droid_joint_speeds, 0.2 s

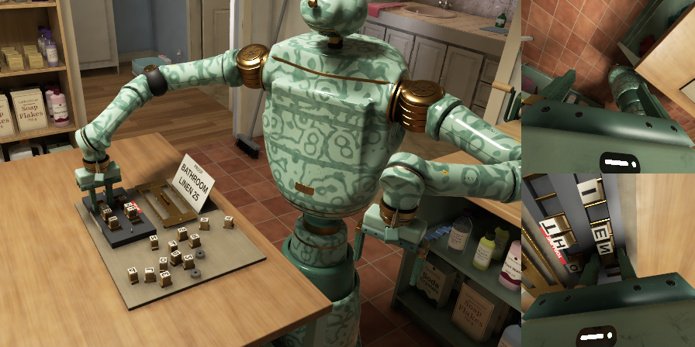R joints 67 66 -77 81 106 -89 -28, 471 -472 48, 0 0 -100, 93 -36 0, 32. L joints 77 70 -71 121 123 -116 89, 396 322 182, 0 0 -100, 0 -100 0, 110. Torso joints 348. Base. Camera 1166 506 799, -73 -47 -49, -56 83 4

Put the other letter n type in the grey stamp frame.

[0.06, 0.03, 0.02, 0.05, 0.06, -0.10, 0.05, 0.71, 0.00, 0.00, 0.00, 0.00, 0.00, 0.00, 0.00, 0.00, 0.000, 0.000, 0.000, 0.00]
